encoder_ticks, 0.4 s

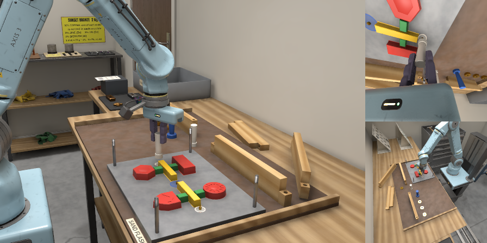R joints 13 20 17 121 -21 47 -34, 469 4 101, 0 1 -100, -50 86 1, 19. Torso joints 457. Base. Camera 162 -840 445, 39 86 -32, 91 -41 1
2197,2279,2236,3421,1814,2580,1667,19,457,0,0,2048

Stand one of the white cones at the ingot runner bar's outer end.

2194,2281,2233,3421,1809,2578,1671,0,457,0,0,2048
